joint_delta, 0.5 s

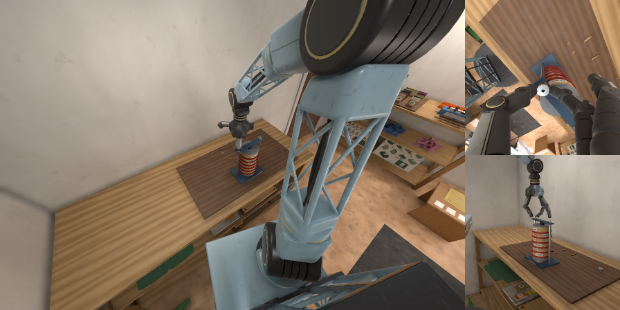R joints 24 12 23 121 -6 48 25, 568 -24 299, 0 0 -100, 93 -36 0, 21, tips 0 -22 175, 30 94 176, 0 22 178, -30 94 176. Torso joints 515. Head -17 48. Camera 16 181 884, 64 -20 -74, -29 -96 0

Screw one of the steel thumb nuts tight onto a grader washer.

R427493419502525497969485t500511496i500500500m500480492r500500500
